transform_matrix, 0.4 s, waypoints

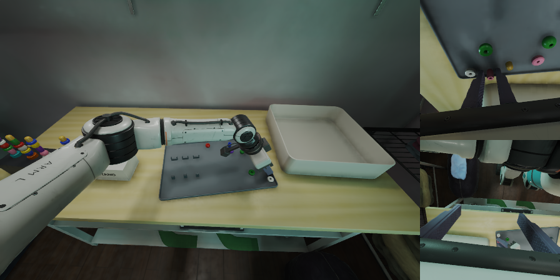R 201 -280 355, 0 0 -100, 0 100 0, 128. L 516 -172 22, 16 -50 -85, 95 31 0, 25. Base. Camera 152 9 505, 71 8 -70, 11 -99 0
right matrix: -1.000 0.002 0.001 0.201 0.002 1.000 0.003 -0.280 -0.001 0.003 -1.000 0.355; gripper: 0.128
left matrix: -0.265 0.950 0.164 0.516 0.806 0.312 -0.503 -0.172 -0.529 -0.001 -0.848 0.022; gripper: 0.025
base: 0.000 0.000 0.000

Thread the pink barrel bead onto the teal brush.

right matrix: -1.000 0.002 0.000 0.201 0.002 1.000 0.003 -0.280 0.000 0.003 -1.000 0.355
left matrix: -0.266 0.950 0.166 0.517 0.806 0.313 -0.503 -0.171 -0.529 0.000 -0.849 0.022; gripper: 0.000
